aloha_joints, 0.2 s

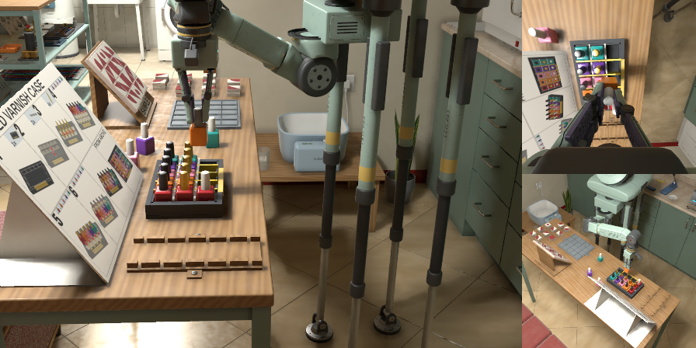R joints -6 119 -81 75 -63 106 10, 585 404 173, -1 -1 -100, -97 23 1, 15. Torso joints 573. Base. Camera 737 1594 562, -21 -89 -40, -97 23 1
[-0.100, 2.079, -1.418, 1.302, -1.095, 1.844, 0.167, 0.12, 0.573, 0.000, 0.000, 0.000]

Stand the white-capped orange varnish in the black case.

[-0.237, 2.069, -1.466, 1.161, -1.132, 1.853, 0.119, 0.06, 0.573, 0.000, 0.000, 0.000]
